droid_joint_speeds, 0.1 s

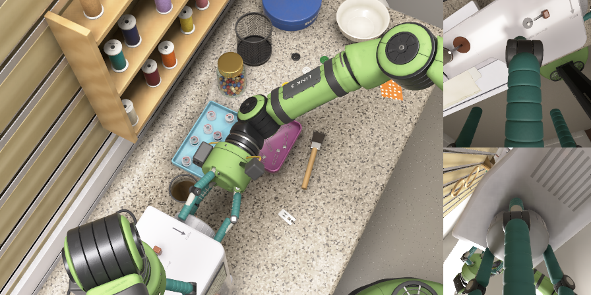R joints 73 15 -114 54 28 56 161, 546 95 243, 0 100 0, -36 0 -93, 72. L joints 116 44 -102 85 -72 98 -140, 511 247 410, 0 0 -100, 0 -100 0, 102. Torso joints 775. Camera 303 310 1218, 26 -34 -91, -87 -49 -6

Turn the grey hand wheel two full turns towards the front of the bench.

[-0.17, 0.05, 0.37, -0.02, -0.41, -0.05, -1.61, 0.39, 0.00, 0.00, 0.00, 0.00, 0.00, 0.00, 0.00, 0.00, 0.000]
